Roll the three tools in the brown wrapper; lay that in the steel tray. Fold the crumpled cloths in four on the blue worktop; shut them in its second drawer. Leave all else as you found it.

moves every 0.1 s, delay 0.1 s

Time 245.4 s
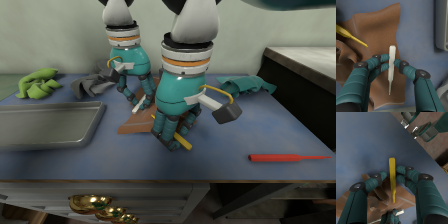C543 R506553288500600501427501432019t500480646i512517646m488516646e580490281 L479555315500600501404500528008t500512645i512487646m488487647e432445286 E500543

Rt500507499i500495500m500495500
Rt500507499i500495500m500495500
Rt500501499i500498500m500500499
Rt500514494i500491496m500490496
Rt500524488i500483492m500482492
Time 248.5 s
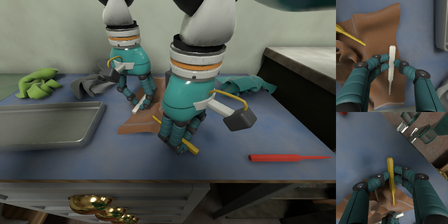C543 R508553285500600500427500432007t500486645i512510646m488511646e583490280 L479555315500600501404500528008t500512645i512487646m488487647e432445286 E500543

R504500496
R504501496
R505501495
hold
hold
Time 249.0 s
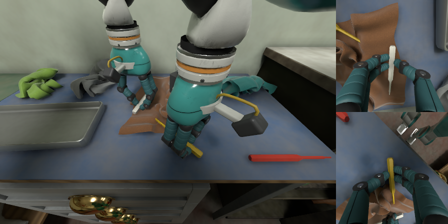C543 R510553283500600501427500432007t500487645i512510646m488511646e585490280 L480555315500600500404500528008t500512645i512487646m488487647e432445286 E500543

hold
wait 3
R503501497
R504501495
R505501494
R505501494
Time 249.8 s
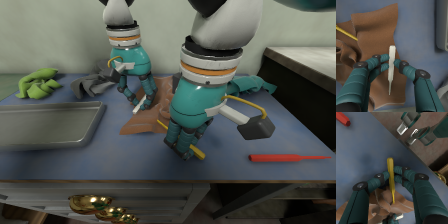C543 R511553282500600501427500432007t500487645i512510646m488511646e585490279 L480555314501600500404501528008t500512645i512487646m488487647e432445286 E500543

R506501494
R506501494
hold
hold
R502501498
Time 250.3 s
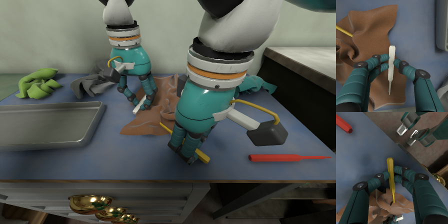C543 R512553280500600501427500432007t500487645i512510646m488511646e587490279 L480555314501600500404500528008t500512645i512486647m488486647e432445286 E500543

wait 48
Rt500528484m500477488
hold
hold
R502500497500500499500
R503500496501500498500
R503500495502500497500
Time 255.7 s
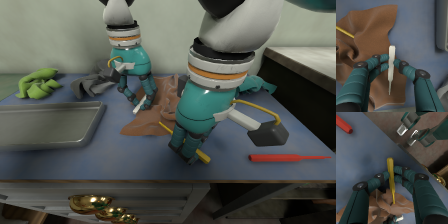C543 R513553280500600501427501432007t500487645i512510646m488511646e587490279 L480555314501600500404500528008t500511645i512486647m488486647e432445286 E500543

R504500495503500496500
R504500494504500495500
R504500494504500496500
R504500495502500497500
R503500496501500498500
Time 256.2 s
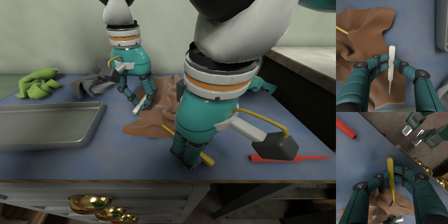C543 R514553279507600507427510432007t500487645i512510646m488511646e584490280 L480555314500600500404500528008t500511645i512486647m488486647e432445286 E500543

hold
R501500499500500499500
hold
hold
hold
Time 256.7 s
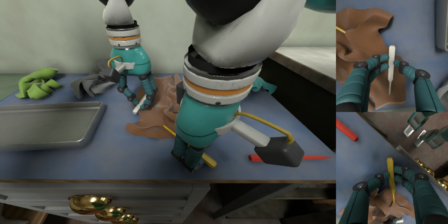C543 R515553278509599508427512433007t500487645i512510646m488511646e584490280 L480555314501600500404500528008t500512645i512486647m488486647e432445286 E500543

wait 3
R502500498499500501500
R503500497497500503500
R504500497495500505500
R505500496494500506500
R506501495493500507500
R506501495493500507500
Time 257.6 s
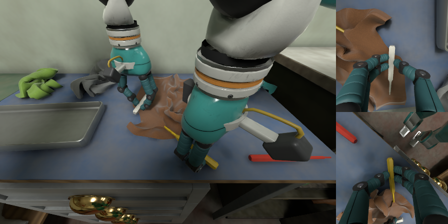C543 R516553277501600501427502432007t500487645i512510646m488511646e591490277 L480555314501600500404501528008t500512645i512486647m488486647e432445286 E500543

R505500495495500505500
R503500496496500504500
hold
hold
hold
